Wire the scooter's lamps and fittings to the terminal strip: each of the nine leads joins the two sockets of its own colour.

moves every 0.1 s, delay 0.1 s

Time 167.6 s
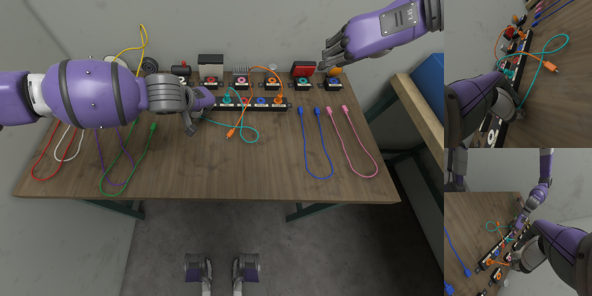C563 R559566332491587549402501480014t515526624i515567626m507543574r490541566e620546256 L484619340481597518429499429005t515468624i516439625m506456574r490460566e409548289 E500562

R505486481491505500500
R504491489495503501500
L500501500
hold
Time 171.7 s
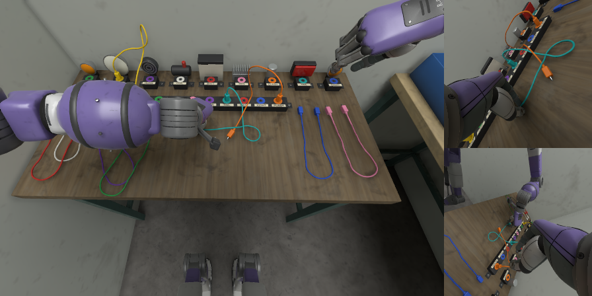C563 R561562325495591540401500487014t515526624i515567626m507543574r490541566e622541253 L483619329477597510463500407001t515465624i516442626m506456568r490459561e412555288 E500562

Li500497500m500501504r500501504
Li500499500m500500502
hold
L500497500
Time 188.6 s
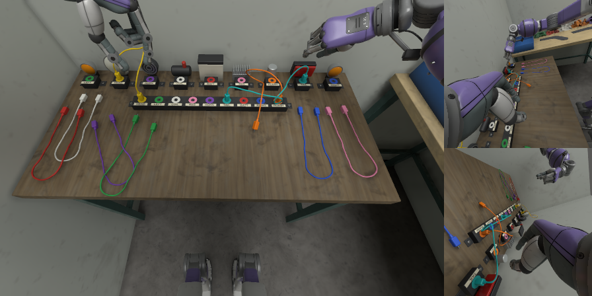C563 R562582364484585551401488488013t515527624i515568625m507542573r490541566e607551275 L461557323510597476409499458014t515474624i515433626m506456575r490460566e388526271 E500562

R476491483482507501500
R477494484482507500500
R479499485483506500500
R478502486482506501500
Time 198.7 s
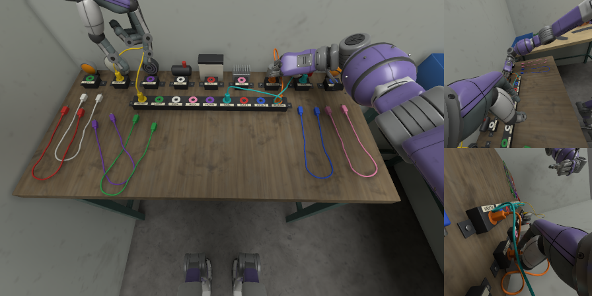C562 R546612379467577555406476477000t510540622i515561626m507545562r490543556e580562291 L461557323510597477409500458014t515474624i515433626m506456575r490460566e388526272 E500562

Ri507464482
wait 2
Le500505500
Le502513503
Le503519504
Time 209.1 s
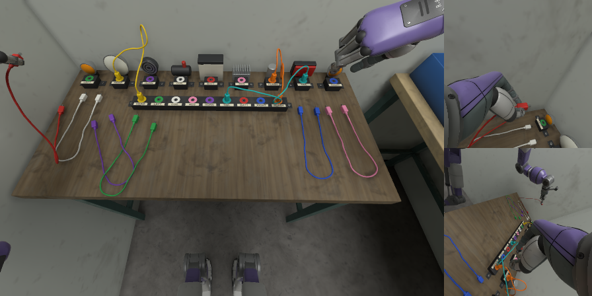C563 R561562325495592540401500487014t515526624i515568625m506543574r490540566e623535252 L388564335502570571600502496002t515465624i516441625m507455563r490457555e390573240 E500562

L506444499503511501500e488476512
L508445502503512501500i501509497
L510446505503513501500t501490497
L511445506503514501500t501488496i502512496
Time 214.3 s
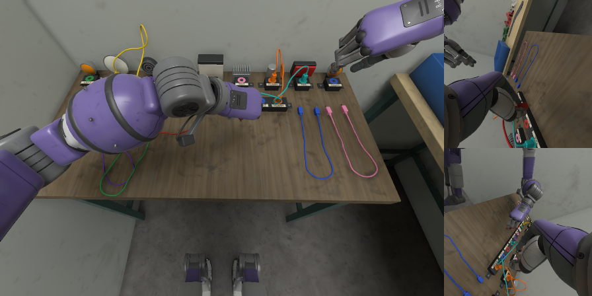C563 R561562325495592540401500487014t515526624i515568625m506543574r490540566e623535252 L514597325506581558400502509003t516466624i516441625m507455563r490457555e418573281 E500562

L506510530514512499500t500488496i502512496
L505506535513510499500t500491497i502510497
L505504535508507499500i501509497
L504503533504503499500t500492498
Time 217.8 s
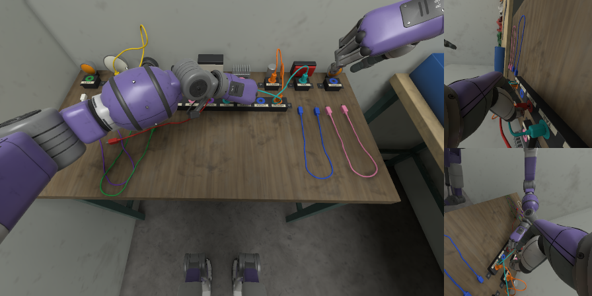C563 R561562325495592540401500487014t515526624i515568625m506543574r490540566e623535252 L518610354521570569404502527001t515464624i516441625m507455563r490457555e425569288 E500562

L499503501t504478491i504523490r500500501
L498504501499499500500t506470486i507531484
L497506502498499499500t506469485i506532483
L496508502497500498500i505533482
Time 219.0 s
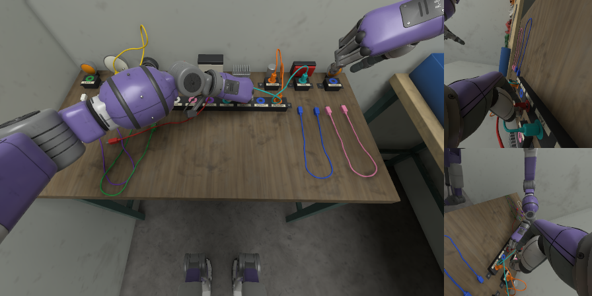C562 R561562325495591540401500487014t515526624i515568625m506543574r490540566e623535252 L517612355527573562404513527000t512462623i516440625m507455563r490457556e425570288 E500562

hold
hold
hold
hold
L496513501t509468483i508538479
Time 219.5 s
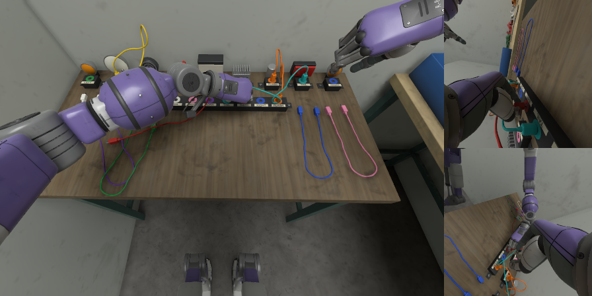C562 R561562325495591540401500487014t515526624i515568625m506543574r490540566e623535252 L517612355528574562405514527000t510461622i515439626m507455563r490457555e425570287 E500562

L495513500t509467482i508539478
L494515500497499501500t510467482
L493515501496499500500
L493514502
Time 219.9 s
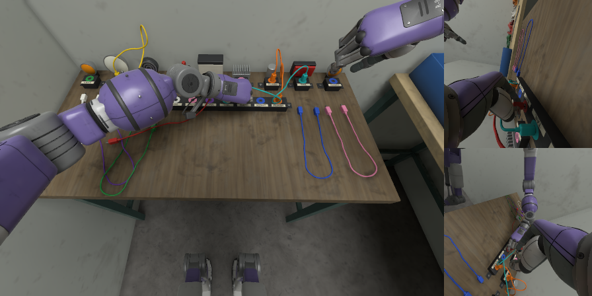C562 R561562325495591540401500487014t515526624i515568625m506543574r490540566e623535252 L517613354529574561405516526000t508457621i515437626m507455563r490457555e425571287 E500562

hold
Lt512472485
hold
hold
L494512501t512471483i509545474
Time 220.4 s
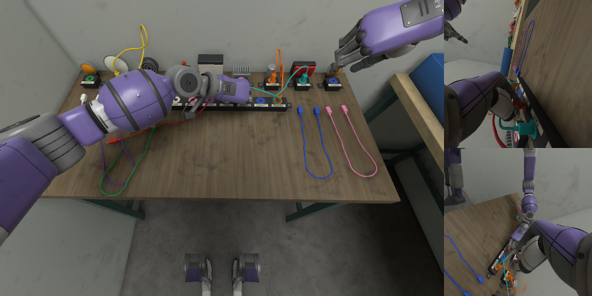C562 R561562325495591540401500487014t515526624i515568625m506543574r490540566e623535252 L516613354529575560405517526000t507455620i515435626m507455563r490457555e425571287 E500562

L493513501t512470483i509546474
L491514502
L490516503
L490517503
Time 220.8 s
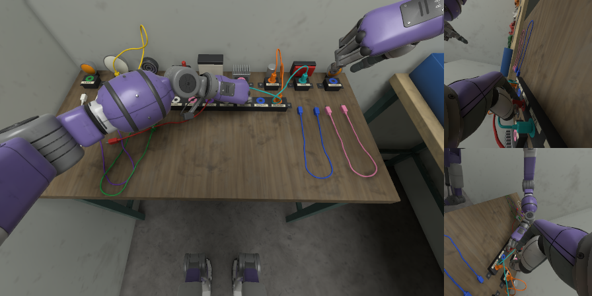C562 R561562325495591540401500487014t515526624i515568625m506543574r490540566e623535252 L516614354530574560405517526000t507451619i515432626m507455563r490457555e424571286 E500562

L491517503
hold
L493514503
hold
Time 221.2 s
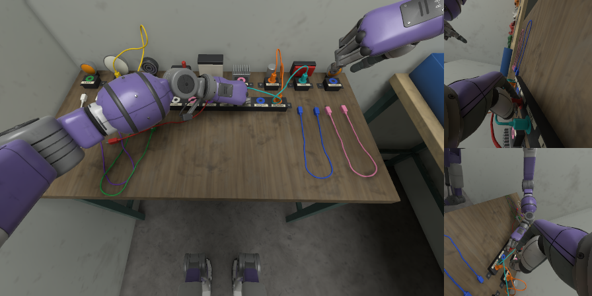C562 R561562325495591540401500487014t515526624i515568625m506543574r490540566e623535252 L515615354530574560405517526000t507449618i514429627m507455563r490457555e424572286 E500562

Lt512478486i510553473
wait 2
L497506502
L500501502t512479487i510551475
L501500502t511487494i508544482m500500502r500501503
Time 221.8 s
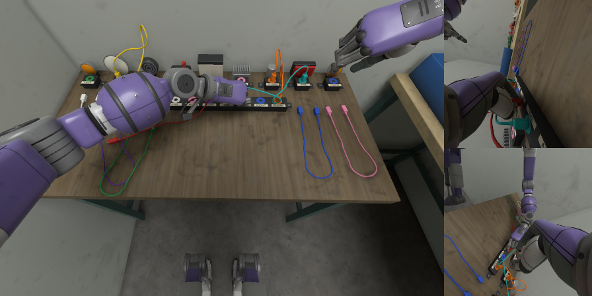C562 R561562325495591540401500487014t515526624i515568625m506543574r490540566e623535252 L515615354529575559405517526000t507449617i515429627m507455563r490457555e424572286 E500562

Lt508506503i503523494m500502507r500501505
Lt506519506i500507499m500500508r500504507
Lt507518504i500502499m500501508r500502507
Lt504515503i500502499r500501506
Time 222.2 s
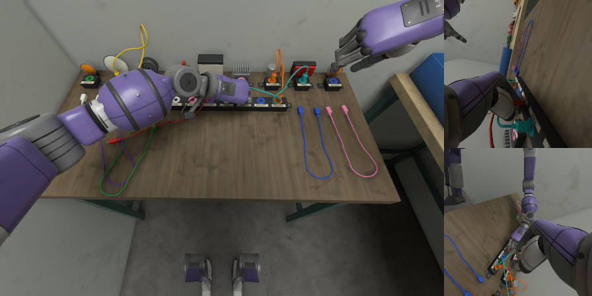C562 R561562325495591540401500487014t515526624i515568625m506543574r490540566e623535252 L516614354528576559405516526000t513460622i515434626m507456569r490459560e425571286 E500562

Lt503511502m500501503
Lt504510502i500504499
L497501502t504513502i500503499
L495490500t505514502i500502499
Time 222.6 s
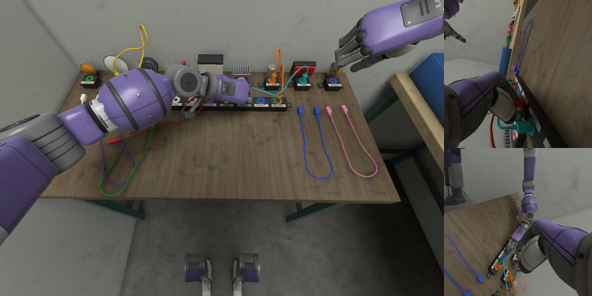C562 R561562325495591540401500487014t515526624i515568625m506543574r490540566e623535252 L516614354528575559405515526008t513467623i515432626m507457574r490460566e425571286 E500562

L493477497499500500500t505514502i500502499
L489461494499500500500t501511501i500502499e481480503
R497500500 L486452490497500500500t498507500e477475503
R487503500 L482449485493501500500t498499499i500499500
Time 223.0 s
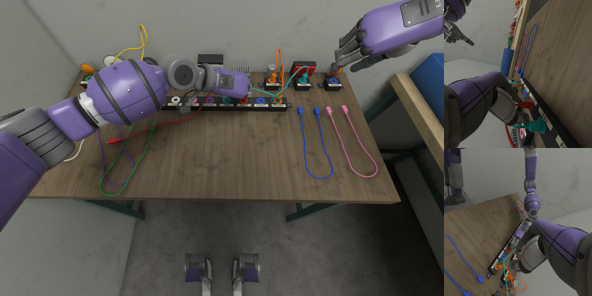C563 R561562325495592540401500487014t515526624i515568625m506543574r490540566e623535252 L514605352528576559404515525020t519480625i515434625m507457574r490460566e420566287 E500562

R475506499498502500500 L478451483489501500500t497494499
R464509499494507500500e492506520 L472456483486499500500t498493500
R457510499491512499500 L467462482484498501500t498495500
R453511500489514500500 L463467483482497502500t499497500
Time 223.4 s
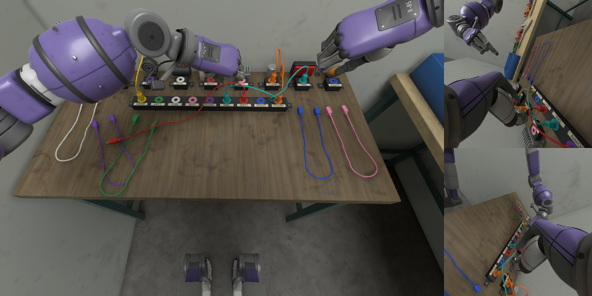C563 R552565325497593537400500491014t515526624i515568625m506543574r490540566e621537257 L504585345528583548404519523017t516477625i515433625m507457574r490460566e410556287 E500562

R454511500488514501500 L462473484481496503500
R454511499488515501500 L463479486481494504500
R455511499489515501500 L464484488482493504500e483482491
R455512499489515503500e474507530 L464487490482492504500e484483490
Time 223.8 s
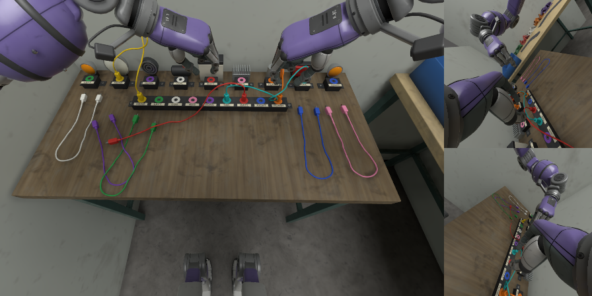C563 R532569324503598520401500512014t515526624i515568625m506543574r490540566e612541272 L489574337522594526403519512014t515474625i515433625m507457574r490460566e402547283 E500562

R456512500488515504500 L465490491483491503500
R456512500489514504500 L466492492484490503500
R455514499489514504500 L466494493483490503500
R456513499489515505500 L467495494484489503500
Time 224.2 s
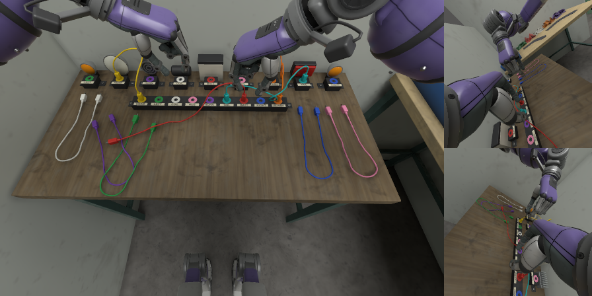C563 R513575323501600503406500533014t515526624i515568625m506543574r490540566e600545285 L473569332515599505401515494014t515474625i515433625m507457574r490460566e395542278 E500562

R456513499490515506500 L467495495485489503500
R456514499490515506500 L467495495485488502500
R457515499490514507500e471513512 L468495495485488501500
R457515499491514507500 L468494495485488501500
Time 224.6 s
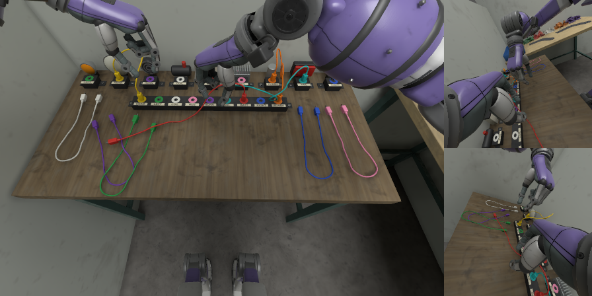C563 R494580322493599487415501552014t515526624i515568625m506543574r490540566e587551292 L459566329513598484404509475014t515474625i515433625m507457574r490460566e391539274 E500562

R458515499492515508500 L470493495486488500500
R458516498492515508500 L475493495488490500500
R458516498492514509500 L481493496491492500500e494492492
R459517498492514509500 L490495498495496500500
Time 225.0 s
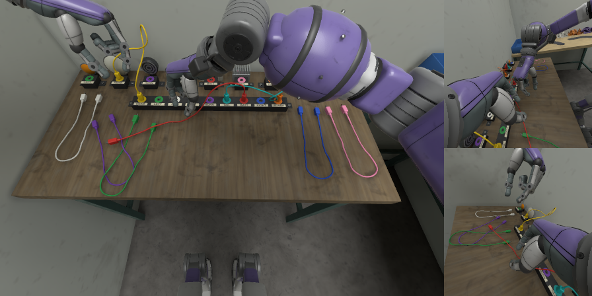C563 R475587321478595477428500569014t515526624i515568625m506543574r490540566e574558295 L447563326517593467409502458014t515474625i515433625m507457574r490460566e387537269 E500562

R459518498493515509500
R459519497494515510500 L500501500
R459521497494515510500
R460522497495514510500
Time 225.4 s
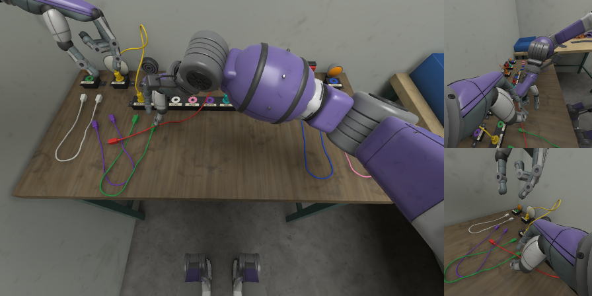C563 R456594320460588473444500583014t515526624i515568625m506543574r490540566e560568293 L444562325518591463411500454014t515474625i515433625m507457574r490460566e386535268 E500562

R460523497495514511500e469526482
R460527496496515511500e468527478
R463530497497514510500
R471530497498509507500e475518481
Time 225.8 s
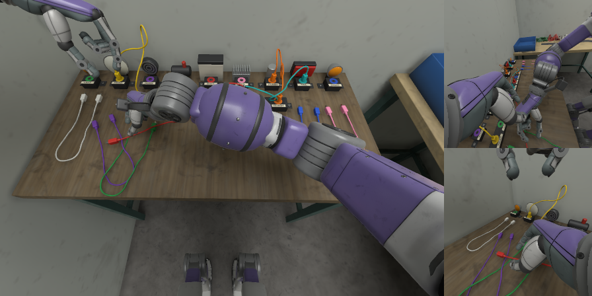C563 R438604319443578477463500593014t515526624i515568625m506543574r490540566e547579286 L444562325518591463411500455014t515474625i515433625m507457574r490460566e386535268 E500562

R481525498e485504494
R492515499e494498501
R498505500
hold
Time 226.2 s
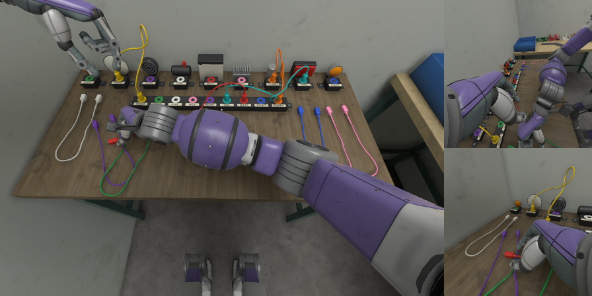C563 R428613318436574480470500595014t515526624i515568625m506543574r490540566e539583282 L444562325518591463411500455014t515474625i515433625m507457574r490460566e387535268 E500562

hold
hold
R495504502500501500500e495496503
R489508504e490492506
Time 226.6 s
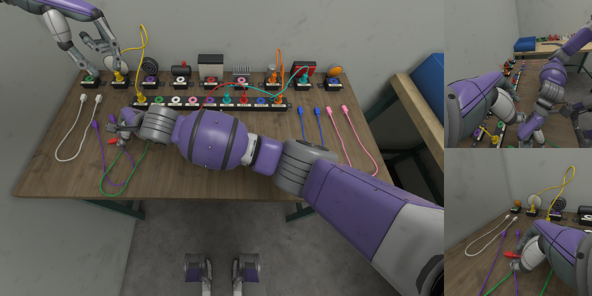C563 R428614318436574480470500596014t515526624i515568625m506543574r490540566e539583282 L444562325518591464411500455014t515474625i515433625m507457574r490460566e386535268 E500562

R487509505500501500500e487490507
R488510505t500502500i500498500e488490506
R492510503t500503499i501497499e491493504
R495509501t500510498i501491498m500500498r500500498e494496502
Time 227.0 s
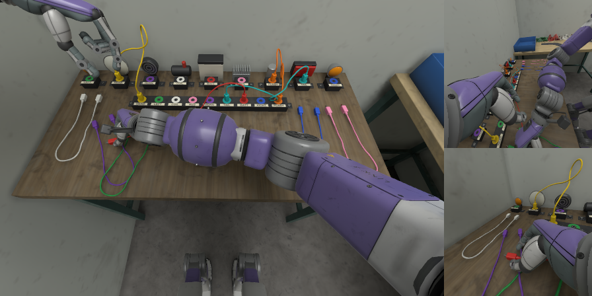C563 R423618320436574481472500596013t515527624i515567625m506543574r490540566e534579284 L444562325518591464411500455014t515474625i515433625m507457574r490460566e386535268 E500562

R498506500t500501500i500499500m500500501r500499500e498498501
Rt500506499i500494499m500500499r500500499
Rt501512496i502488496m500500497r500500497
hold
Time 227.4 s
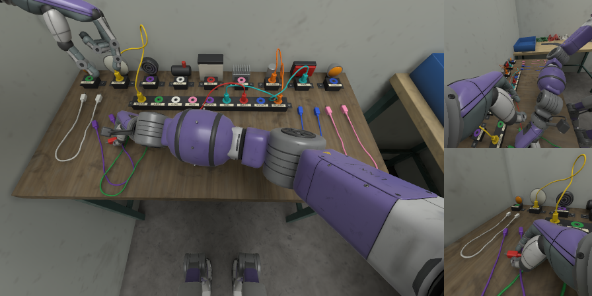C563 R422620320436574481472500596004t516534623i516561624m506543573r490540565e533578285 L444562325518591463411500455014t515474625i515433625m507457574r490460566e386535268 E500562

Rt501511497i502489497m500500497r500500497
Rt500505499i501495499m500500497r500500497
Ri500495499m500500497
Rt500507498i500493498m500500497r500501497
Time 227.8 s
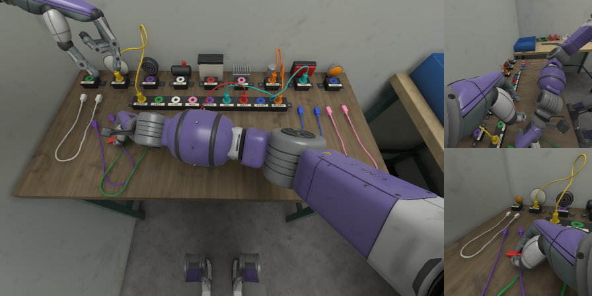C563 R422620320436574481472500596002t516535623i517560624m506543568r490540560e533578285 L444562325518591463411500455014t515474625i515433625m507457574r490460566e386535268 E500562

Ri501492498m500500497r500501497
Rt500508498m500500497
Rt500509498i501491497r500501498
Ri501490497m500501498
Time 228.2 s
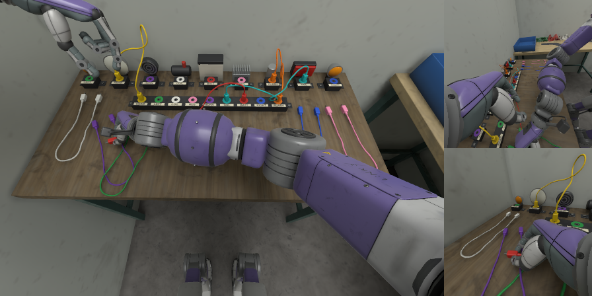C563 R422620320436574481472500596002t516535623i516560625m507544565r490541557e533578285 L444562325518591463411500455014t515474625i515433625m507457574r490460566e386535268 E500562

R501498500t500510497i501489497r500501499
R504487500501500500500t501511496i502489496m500501499r500501499e507490510
R509475499502498499500t501512496i502488496e514481518
R516469498504492497500t501513496i502487495e522479520
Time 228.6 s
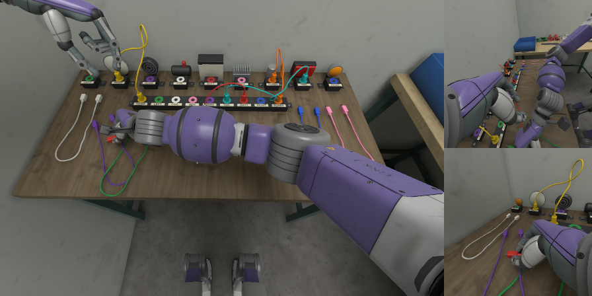C563 R424616320436575482471499596002t516535623i516559625m507545563r490543556e534576287 L444562325518591464411500455014t515474625i515433625m507457574r490460566e387535268 E500562

R523468498506486495500t501514495i502486495e528477521
R527471499508484495500t502516494i503484494e531472521
R528475500509483495500t502517494i503483494
R528478501509483495500
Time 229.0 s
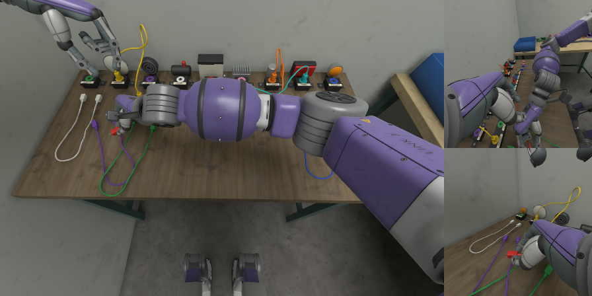C563 R434604319445581478454492588001t516536623i516559625m507545563r490543555e545566295 L444562325518591464411500455014t515474625i515433625m507457574r490460566e386535268 E500562

R528481501509483495500i503483493
R529483502510483495500
R528485503510484495500
R528486504510484495500
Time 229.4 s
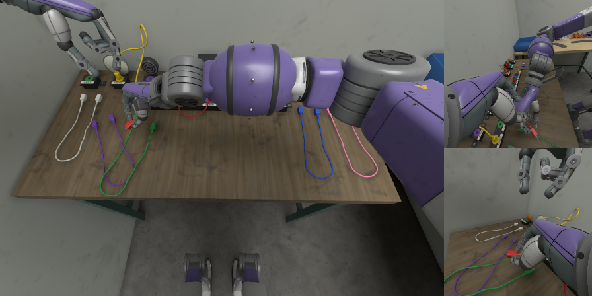C563 R446596320456587479433484573001t516536624i517559625m507545563r490543555e557553301 L444562325518591463411500455014t515474625i515433625m507457574r490460566e386535268 E500562

R526487505510484495500e519463505
R525488506510485495500e517464503
R525489507511485495500e515467501
R524491507512485495500e514474499
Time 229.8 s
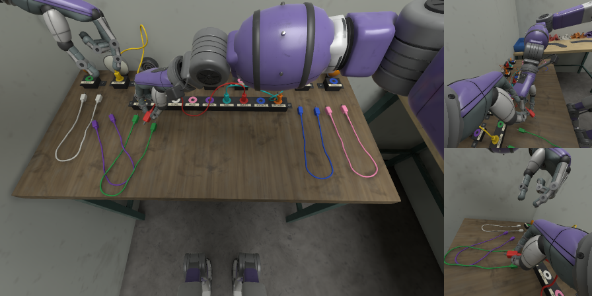C563 R458591322467593484417480553001t516536624i517559625m507545563r490543555e565538303 L444562325518591463411500455014t515474625i515433625m507457574r490460566e386535268 E500562

R523492508512486495500e513482498
R522494509512486495500e513489497
R522494511513486496500
R520494513513487496500
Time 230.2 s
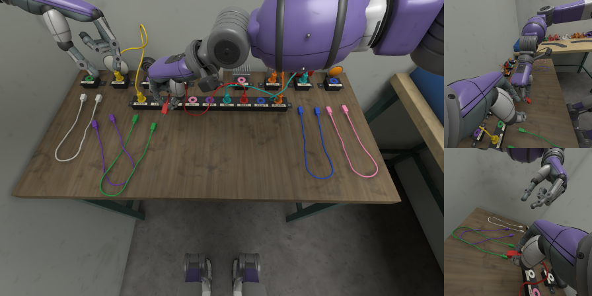C563 R468588326476597496407478530001t516536624i517559625m507545563r490543555e571529303 L444562325518591463411500455014t515474625i515433625m507457574r490460566e386535268 E500562

R520497514514487496500
R518498515514487496500
R517499516514488496500
R515500518515488497500
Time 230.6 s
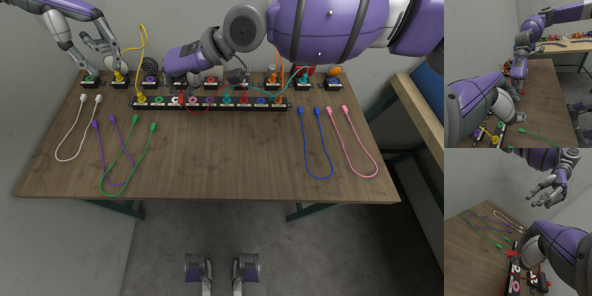C563 R477586333480597512402479508001t516536624i517559625m507545563r490543555e577530301 L444562325518591464411500455014t515474625i515433625m507457574r490460566e386535268 E500562

R515500520516488497500
R514502521516489497500
R512503523516489498500
R511505525516489499500t503518494e502510498
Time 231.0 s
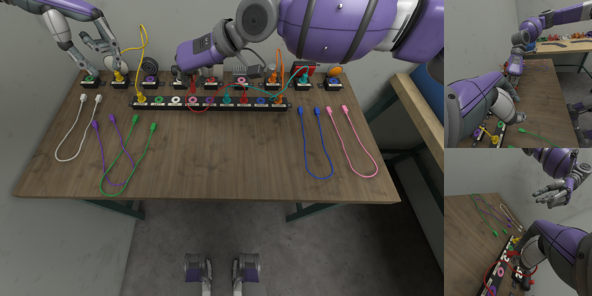C563 R483587342481593531402484487001t516536624i517559625m507545563r490543555e580533299 L444562325518591464411500455014t515474625i515433625m507457574r490460566e386535268 E500562

R510506527516489499500
R509508529517490499500
R508511531517490500500
R508513535517490500500
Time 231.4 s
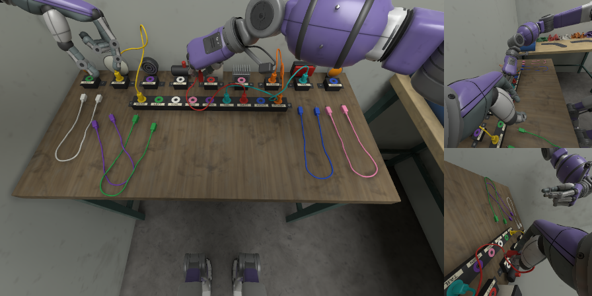C563 R487589355475584548406490468001t517536624i517559625m507545563r490543555e580539299 L444562325518591464411500455014t515474625i515433625m507457574r490460566e386535268 E500562

R508516537517490501500
R509523539516490501500
R509529537514492501500
R507531528510495500500
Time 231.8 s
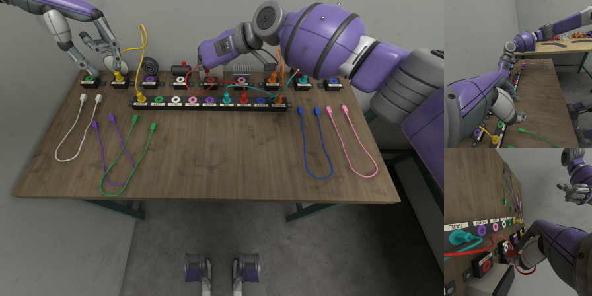C563 R490597372466571562411498454001t517536624i517559625m507545563r490543555e573551298 L444562325518591464411500455014t515474625i515433625m507457574r490460566e386535268 E500562

R504526515
R502515506e490504501
R500505502e497499501
R500501501500500500500e499498501
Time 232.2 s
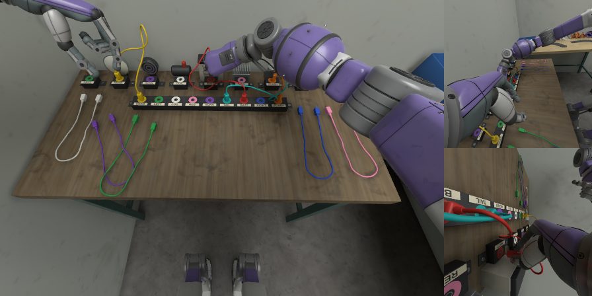C563 R491606378464567565413500451001t517536624i517559625m507545563r490543555e564558298 L444562325518591464411500455014t515474625i515433625m507457574r490460566e386535268 E500562

hold
hold
hold
hold
R501501500497500502500
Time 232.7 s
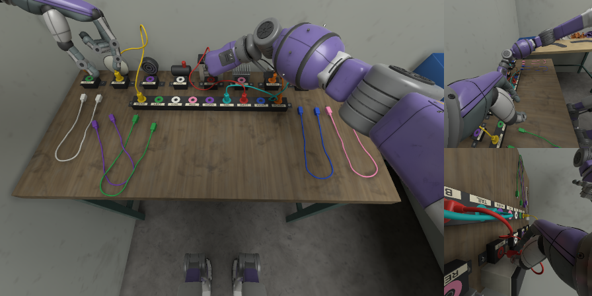C563 R491606378464567565413500451001t517536624i517559625m507545563r490543555e564557298 L444562325518591463411500455014t515474625i515433625m507457574r490460566e386535268 E500562

R502503501494500503500
R501506500495500502500
R500506500497500501500
R501505501497500501500
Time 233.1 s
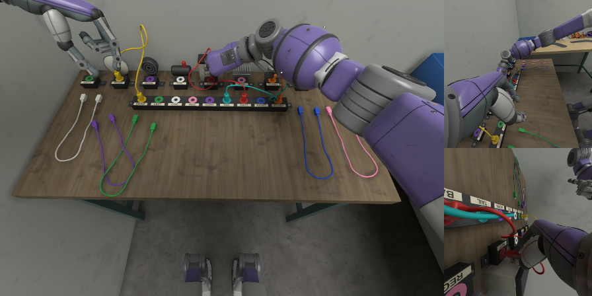C563 R492608378462570561413495451001t517536624i517559625m507545563r490543555e561558299 L444562325518591463411500455014t515474625i515433625m507457574r490460566e386535268 E500562

R502504501495500502500
R501503501
hold
R500502500
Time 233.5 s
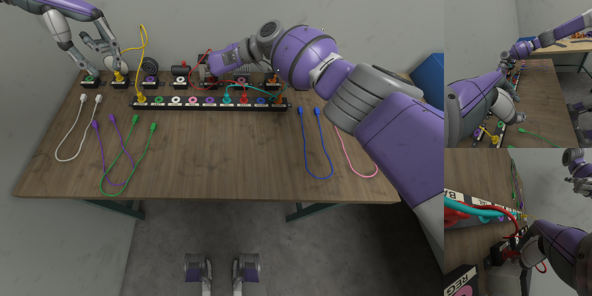C563 R492609378460572557413490451001t517536624i517559625m507545563r490543555e558558299 L444562325518591464411500455014t515474625i515433625m507457574r490460566e386535268 E500562

hold
hold
R500503500499500500500t504527488i504475488r500500501
R500505500498500500500t505532484i506469484
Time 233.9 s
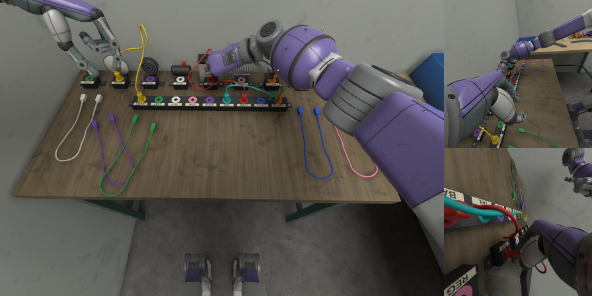C563 R492609378460572557413490451001t516536624i517559625m507545563r490543556e557558299 L444562325518591464411500455014t515474625i515433625m507457574r490460566e386535268 E500562

R500507501498500501500t505533483i506468483
R501508501498500501500
R502509501497500500500r500500499
R502509502497500500500
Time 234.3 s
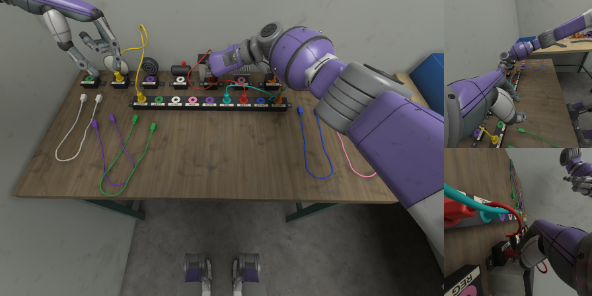C562 R492610378459573555413487452000t516537623i516559625m507545563r490543556e554558300 L444562325518591464411500455014t515474625i515433625m507457574r490460566e386535268 E500562

R502509502498500500500
R503510501498500500500
R504511501
R504511500499501499500
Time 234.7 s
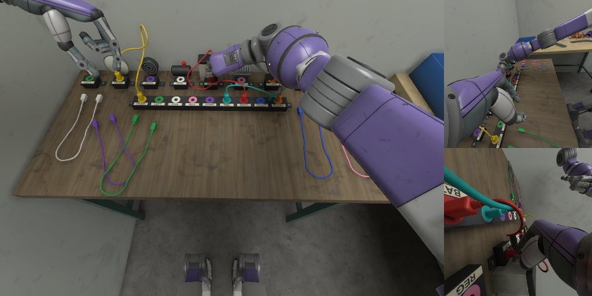C562 R492611379457573553414484451000t515538623i516560625m507545563r490543555e547556301 L444562325518591464411500455014t515474625i515433625m507457574r490460566e386535269 E500562

Rt505530484i507466482e494501500
hold
hold
R503509501
